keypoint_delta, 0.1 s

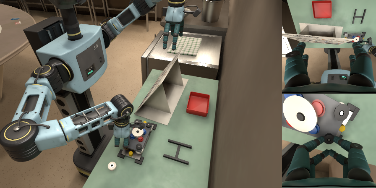R -114 668 439, -11 99 0, 2 0 -100, 18, tips 19 -17 130, 19 17 131, -19 5 126, -19 -5 126. L 121 328 704, 0 100 0, -37 0 -93, 112, tips 19 66 131, 19 -66 131, -19 -66 131, -19 66 131. Base. Camera 729, -3 67 75, 100 5 0

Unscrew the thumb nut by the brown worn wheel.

R501500498492499472511499507t500527486i500461475m500476482r500524482 L500500500499500500499500500 B500500500
